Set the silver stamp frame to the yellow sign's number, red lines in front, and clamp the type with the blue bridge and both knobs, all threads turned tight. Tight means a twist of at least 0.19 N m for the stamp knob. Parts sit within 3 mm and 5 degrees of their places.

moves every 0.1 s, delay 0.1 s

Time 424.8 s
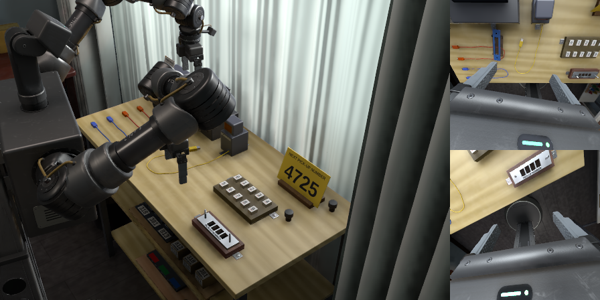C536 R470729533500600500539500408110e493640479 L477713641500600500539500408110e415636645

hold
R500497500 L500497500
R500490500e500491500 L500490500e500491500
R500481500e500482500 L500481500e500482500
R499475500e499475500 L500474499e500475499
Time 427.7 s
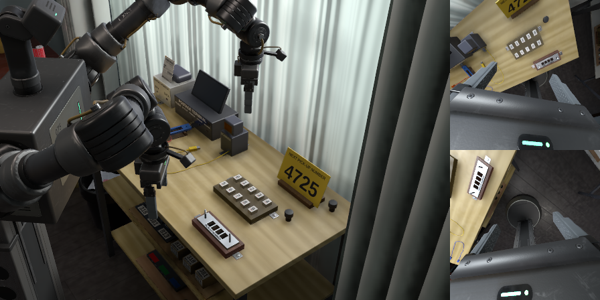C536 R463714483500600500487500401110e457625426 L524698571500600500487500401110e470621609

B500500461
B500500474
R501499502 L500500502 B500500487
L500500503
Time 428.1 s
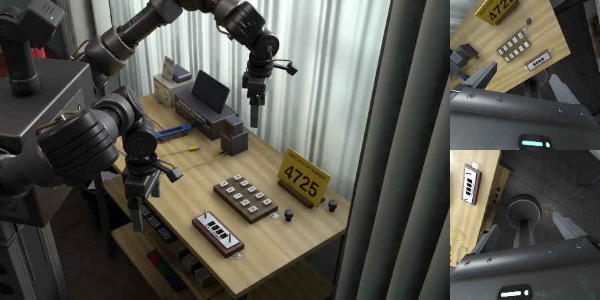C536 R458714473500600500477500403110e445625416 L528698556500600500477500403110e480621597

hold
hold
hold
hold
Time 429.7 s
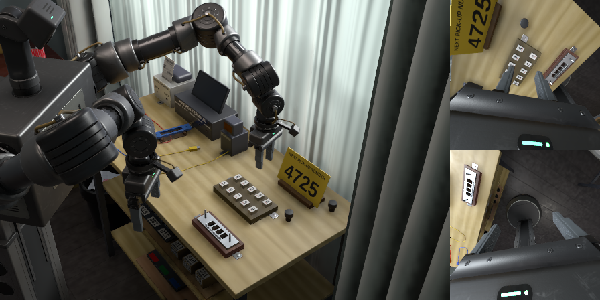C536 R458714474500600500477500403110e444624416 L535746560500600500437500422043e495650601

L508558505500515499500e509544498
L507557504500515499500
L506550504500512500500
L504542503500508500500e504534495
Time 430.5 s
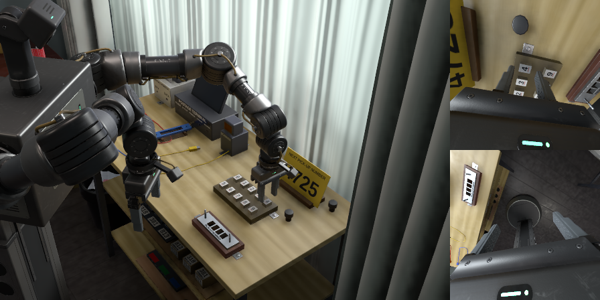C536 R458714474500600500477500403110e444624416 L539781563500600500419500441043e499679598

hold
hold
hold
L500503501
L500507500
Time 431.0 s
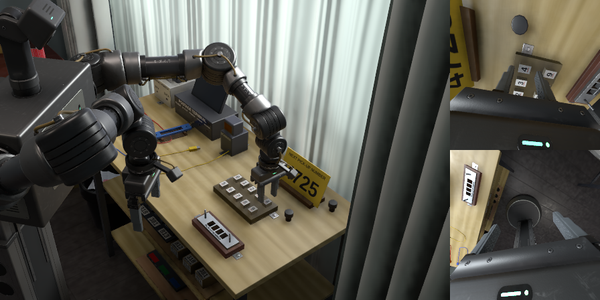C536 R458714474500600500477500403110e444625416 L539781563500600500419500441043e500679598

L500512500
L500515500
L500513500
L500509500
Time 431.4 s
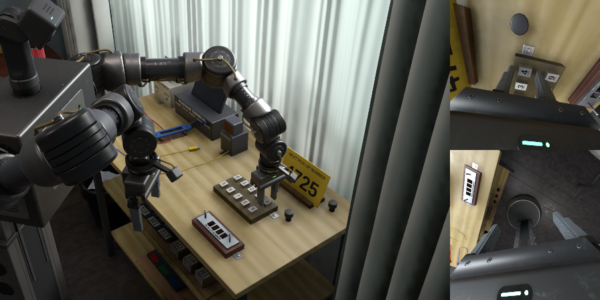C536 R458714474500600500477500403110e444625416 L539785563500600500419500441043e500682597

hold
L500501500
hold
L500500500500500500460
L500500500500500500460
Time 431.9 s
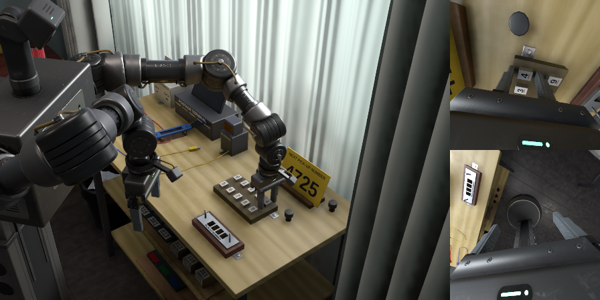C536 R458714474500600500477500403110e444625416 L539787563500600500419500441043e500684596

L500500500500500500460
L499500500500500500465
hold
hold
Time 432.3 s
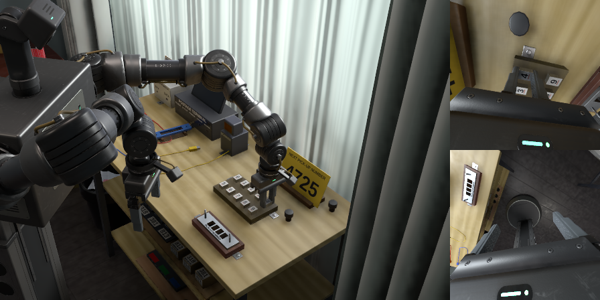C536 R458714474500600500477500403110e444625416 L539787563500600500419500441025e500684596

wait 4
L500493500
L500486500
L500476500
L497472498
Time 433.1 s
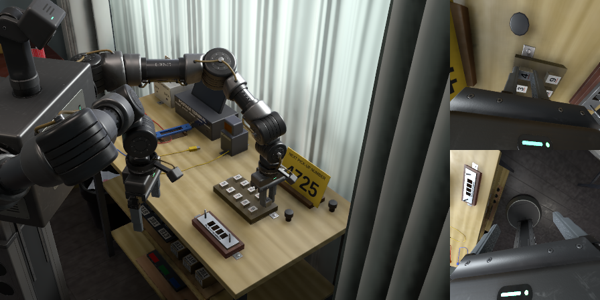C536 R458714474500600500477500403110e444625416 L539785563500600500419500441025e500682597

L487467492
L473469486e497476511
L460479479e497481510
L451492475e499491503
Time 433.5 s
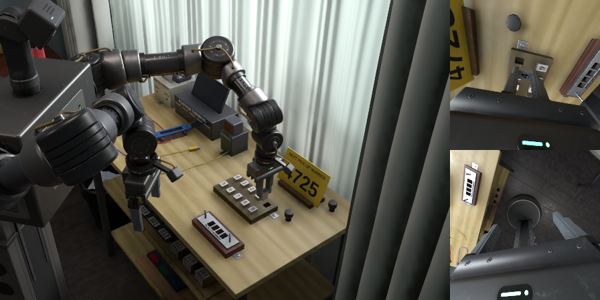C536 R458714474500600500477500403110e444625416 L534773560501600500419501441025e499674601

L446499472
L446500471
L447501472
L449501473
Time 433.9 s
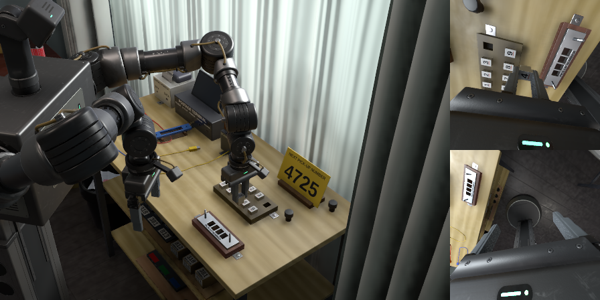C536 R458714474500600500477500403110e445624416 L514771550501600500419501441025e499672601

L456507476
L466513482e504510482
L481516490e502511486
L492515496e502510494
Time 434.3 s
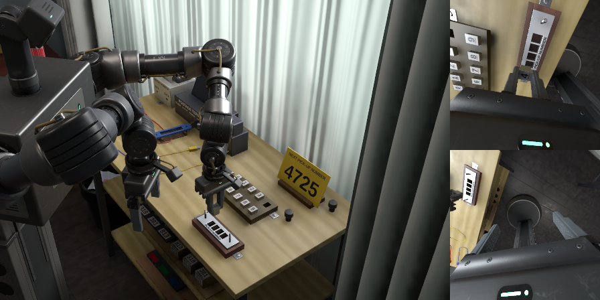C536 R458714474500600500477500403110e444624416 L496773541501600500419501441025e500675594

hold
hold
L500501501
hold
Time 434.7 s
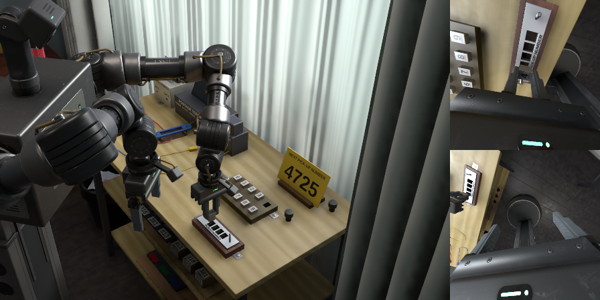C536 R458714474500600500477500403110e444624416 L494777540500600500419500441025e500678592

L500500500
L500502500
L501507500
L501510500
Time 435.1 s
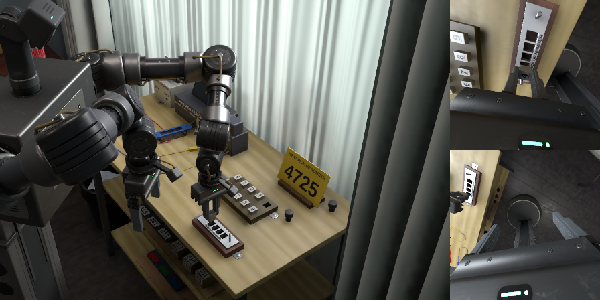C536 R458714474500600500477500403110e444624416 L494778540500600500419500441025e500678592

L501511500
L500511500
L500511500
L499511500
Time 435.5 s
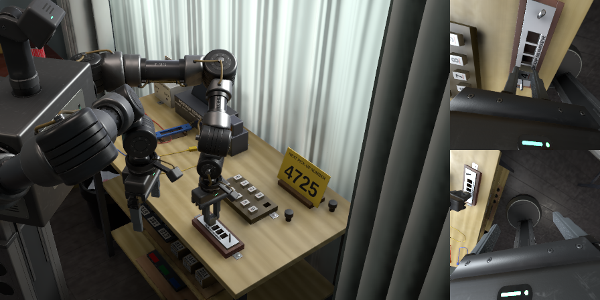C536 R458714474500600500477500403110e444624416 L494783540500600500419500441025e500682591

L500510500
L500508500
hold
hold
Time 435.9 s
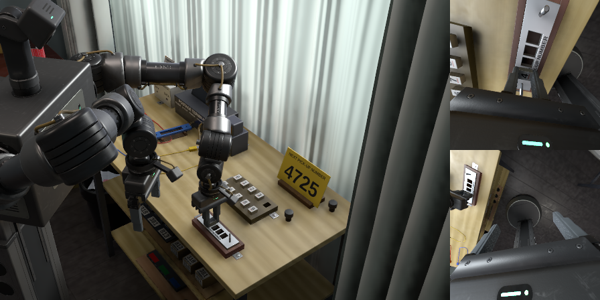C536 R458714474500600500477500403110e444624416 L494786540500600500419500441025e500685591

hold
L500501500500500500518
hold
hold
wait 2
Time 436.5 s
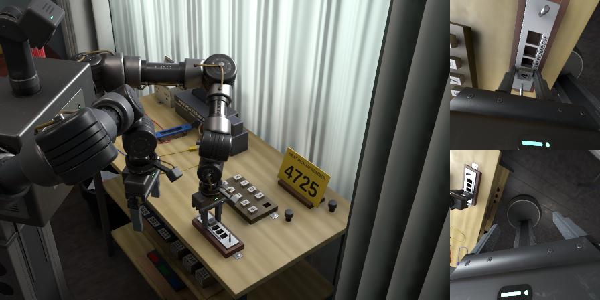C536 R458714474500600500477500403110e444624416 L494786540500600500419500441043e500685591

hold
L499497500
L500492500
L501484501
L503476504
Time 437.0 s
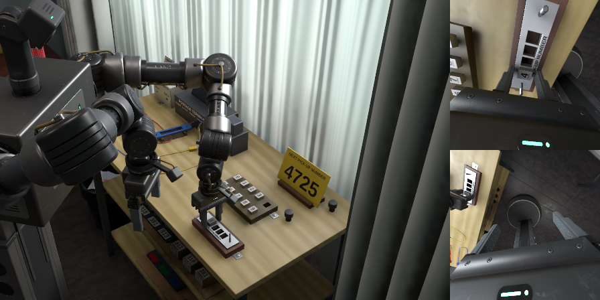C536 R458714474500600500477500403110e444624416 L494785540500600500419500441043e500684591

L508476513e499477516
L517482527
L526490538
L529497543
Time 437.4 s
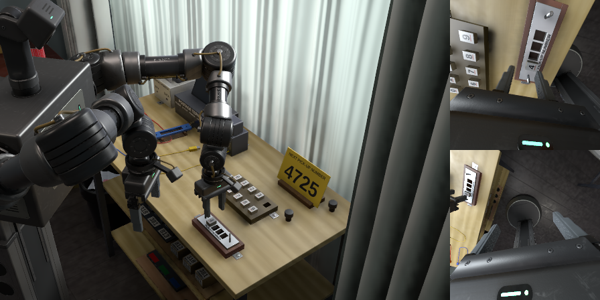C536 R458714474500600500477500403110e444624416 L498776545500600500419500441043e500677597

L530500543
L529500542
L525503536e491499526
L519510528e495502517
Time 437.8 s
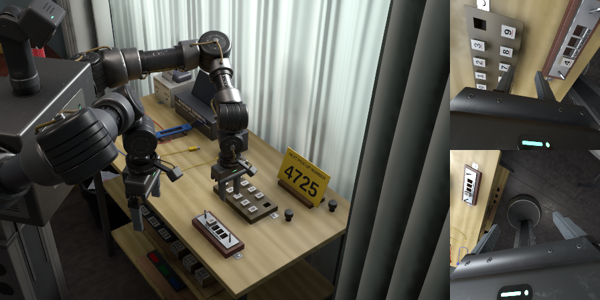C536 R458714474500600500477500403110e444624416 L510776562500600500419500441043e496676612

L512514518
L506513509
L501511503500500500500
hold
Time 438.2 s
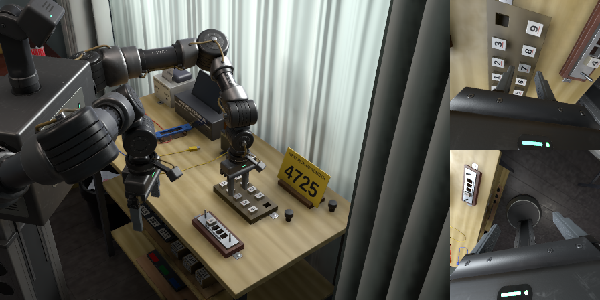C536 R458714474500600500477500403110e445624416 L515780570500600500419500441043e494677616

hold
hold
hold
L500503500
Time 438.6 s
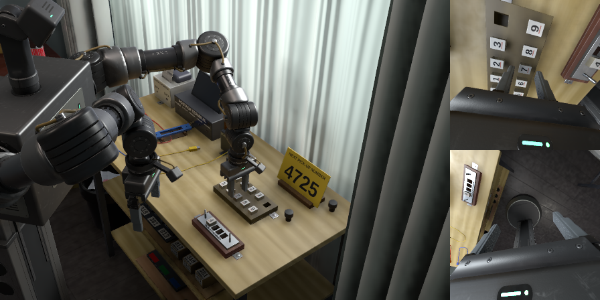C536 R458714474500600500477500403110e445624416 L515781570500600500419500441043e494678616

L500507500
L500511500
L500514500
L500512500
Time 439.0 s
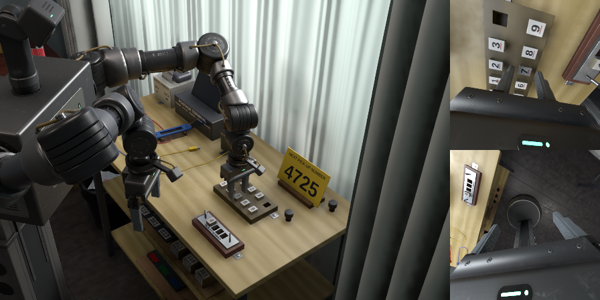C536 R458714474500600500477500403110e445624416 L515784570500600500419500441043e494680616

L500509500
hold
hold
hold
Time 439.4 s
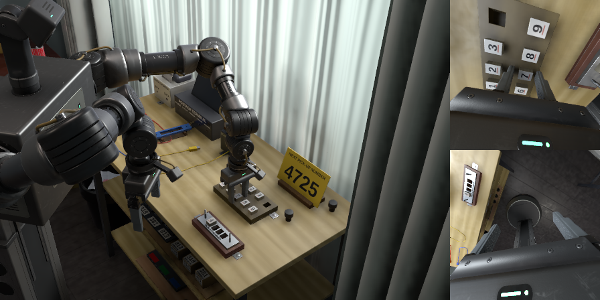C536 R458714474500600500477500403110e445624416 L516788570500600500419500441043e495683615

L499500500500500500460
L500500500500500500460
L500500500500500500460
L500500500500500500468
hold
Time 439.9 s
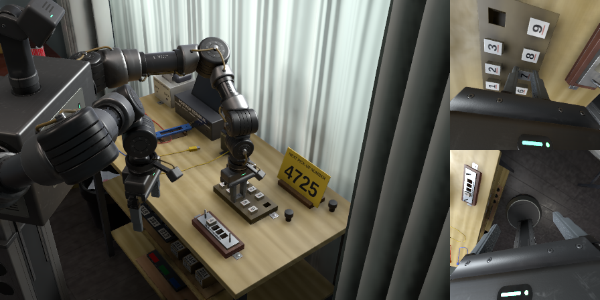C536 R458714474500600500477500403110e445624416 L516788570500600500419500441025e495683615

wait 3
L500493500
L500485500
L500476499
L498472497e499479502
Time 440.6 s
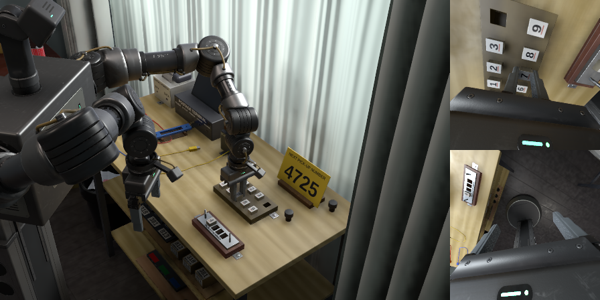C536 R458714474500600500477500403110e445624416 L516785570500600500419500441025e494681616

L493468486
L486469473
L479479458
L475492450
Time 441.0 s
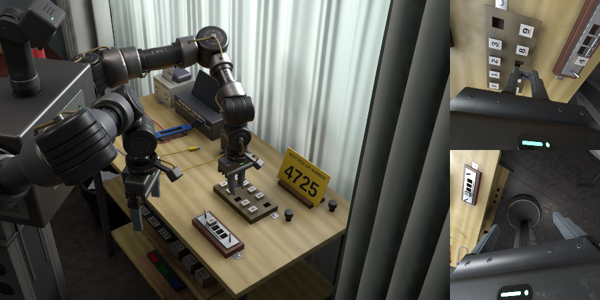C536 R458714474500600500477500403110e444625416 L513773565500600500419500441025e495673615

L472500446e513502455
L473502447e512502454
L477507456
L483513466
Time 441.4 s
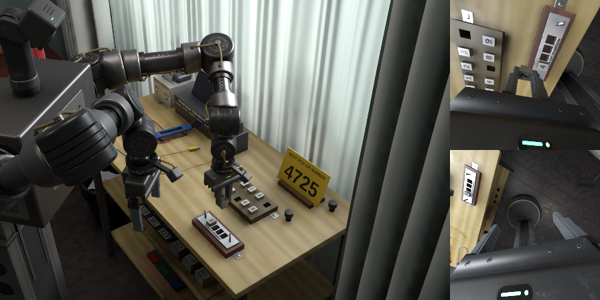C536 R458714474500600500477500403110e444624416 L502771545500600500419500441025e499673598

L490517482
L496514493
L499508499
hold
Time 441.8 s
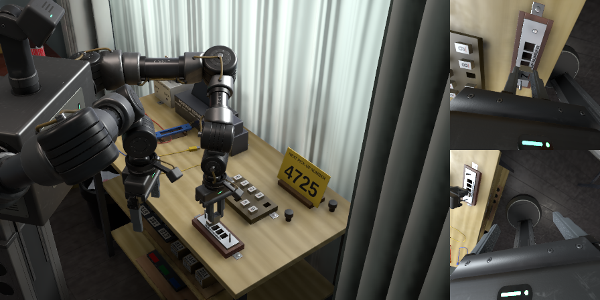C536 R458714474500600500477500403110e445624416 L497777535500600500419500441025e501678588

hold
hold
hold
L501505501
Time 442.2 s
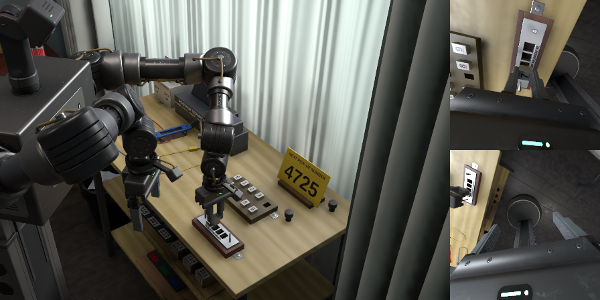C536 R458714474500600500477500403110e445624416 L497778535500600500419500441025e501679588

L500509501
L500511501
L500510500
L500510500
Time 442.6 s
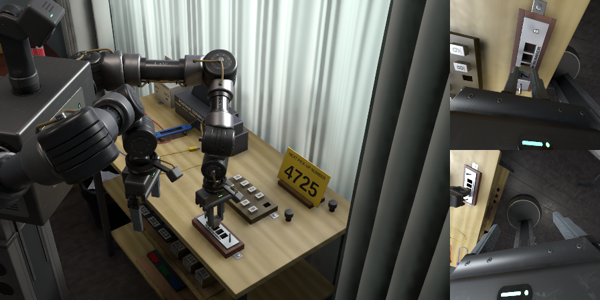C536 R458714474500600500477500403110e445624416 L498780536500600500419500441025e501681588

L500511500
L500511500
L499509500
L500505500
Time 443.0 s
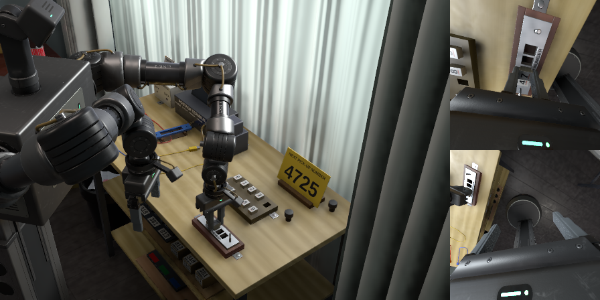C536 R458714474500600500477500403110e445624416 L498785536500600500419500441025e501684588

hold
hold
hold
L500500500500500500518
hold
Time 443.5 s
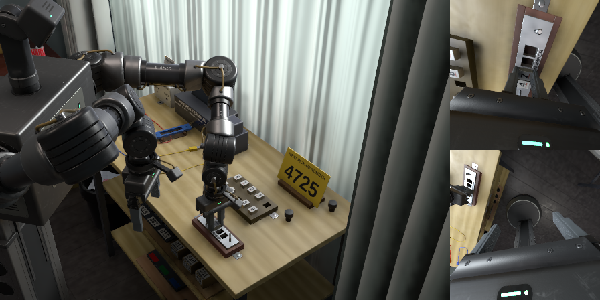C536 R458714474500600500477500403110e445624416 L498786536500600500419500441025e501685588

hold
hold
hold
hold
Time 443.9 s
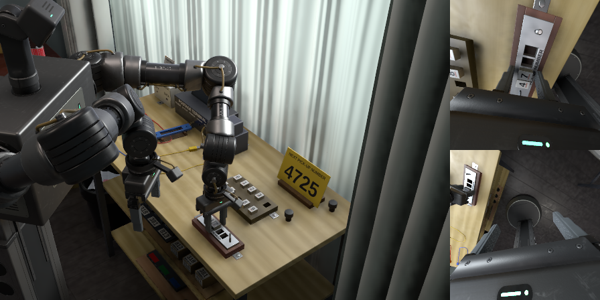C536 R458714474500600500477500403110e445624416 L498786536500600500419500441043e501685588

L499497500
L499491500
L501483502
L504474506
L511475516
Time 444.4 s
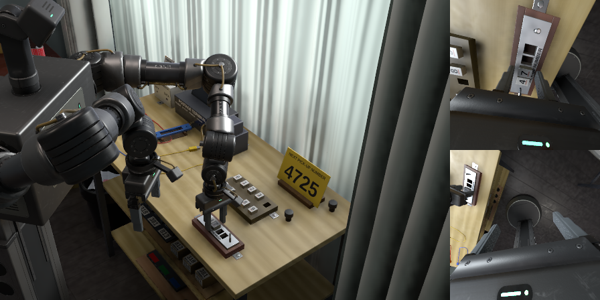C536 R458714474500600500477500403110e445624416 L498783536500600500419500441043e501683588

L521483531e496481529
L528493542
L532498547
L532500547
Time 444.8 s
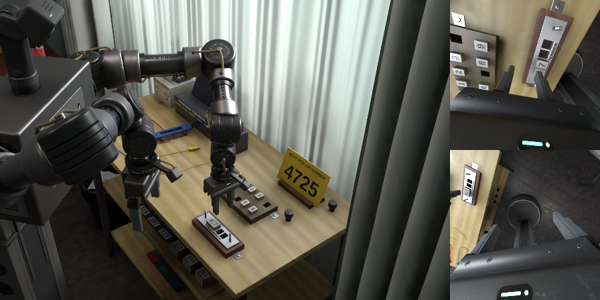C536 R458714474500600500477500403110e445624416 L505775546500600500419500441043e499676599

L532500547
L531500546
L531500545e491497524
L527503540e494497516
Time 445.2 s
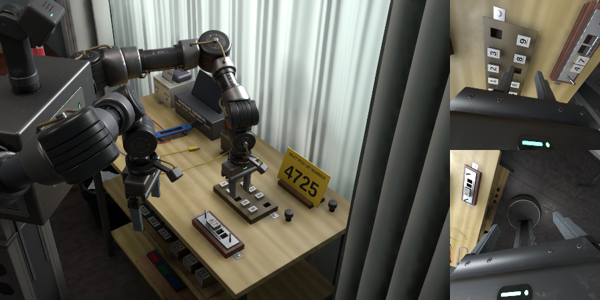C536 R458714474500600500477500403110e445624416 L518776565500600500419500441043e496676613

L522509532
L514513521
L506516510
L503509503
